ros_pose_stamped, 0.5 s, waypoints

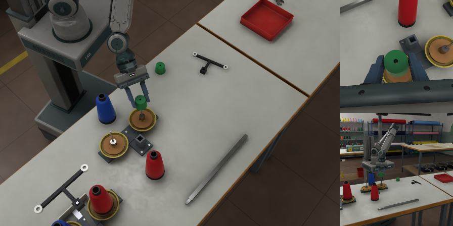R 494 -189 161, 54 -39 -75, -58 -82 0, 42. Base. Camera 911 -770 1264, -23 46 -86, 89 46 0
pose: {position: {x: 0.4944, y: -0.1894, z: 0.1611}, orientation: {x: 0.890, y: -0.283, z: 0.340, w: 0.109}}
gripper: {position: 0.0421}
base: {forward: 0.0000, left: 0.0000, turn_left: 0.000}

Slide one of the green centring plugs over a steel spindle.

pose: {position: {x: 0.4940, y: -0.1897, z: 0.1488}, orientation: {x: 0.890, y: -0.282, z: 0.340, w: 0.109}}
gripper: {position: 0.0321}
